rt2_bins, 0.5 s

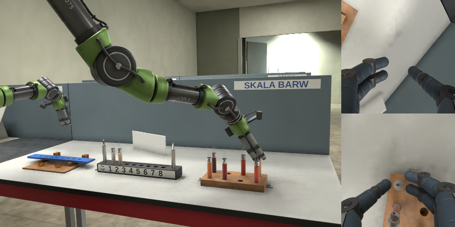R 709 -439 92, 31 -42 -85, -80 -60 1, 21, tips 0 -19 146, 12 18 146, -12 19 147. L 465 442 167, 44 25 -87, 47 76 45, 30, tips 0 24 145, 12 -23 147, -12 -23 147. Base. Camera -157 -962 363, 67 73 -12, 73 -68 -4

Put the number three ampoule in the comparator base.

0 129 129 127 128 128 128 213 128 128 128 128 128 128 128 128 128 128 128 128 128 128 128 193 128 128 128 128 128 128 128 128 128 128 128 128
